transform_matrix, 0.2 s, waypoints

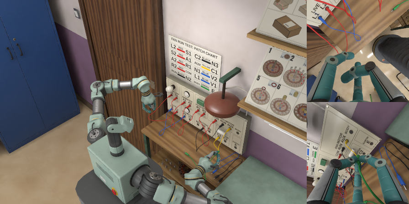R 544 -207 172, 99 10 -5, -5 1 -100, 6, tips 0 -9 146, 10 6 146, -10 6 146. L 510 304 230, 15 -12 -98, -21 -97 8, 28, tips 0 -28 102, 16 -10 147, -17 -9 147. Base. Camera -454 -900 1551, 49 60 -63, 74 -67 -7
right matrix: 0.102 -0.048 0.994 0.544 -0.995 0.005 0.102 -0.207 -0.010 -0.999 -0.047 0.172; gripper: 0.006; thumb: 0.000 -0.009 0.146; index: 0.010 0.006 0.146; middle: -0.010 0.006 0.146
left matrix: 0.966 -0.209 0.154 0.510 -0.192 -0.974 -0.116 0.304 0.174 0.083 -0.981 0.230; gripper: 0.028; thumb: 0.000 -0.028 0.102; index: 0.016 -0.010 0.147; middle: -0.017 -0.009 0.147
base: 0.000 0.000 0.000

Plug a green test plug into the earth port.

right matrix: 0.001 -0.051 0.999 0.574 -1.000 0.001 0.001 -0.220 -0.001 -0.999 -0.051 0.110; gripper: 0.002; thumb: 0.000 0.006 0.137; index: -0.009 -0.004 0.133; middle: 0.010 -0.006 0.132
left matrix: 0.987 -0.122 0.102 0.506 -0.127 -0.991 0.044 0.324 0.096 -0.057 -0.994 0.230; index: 0.016 -0.009 0.146
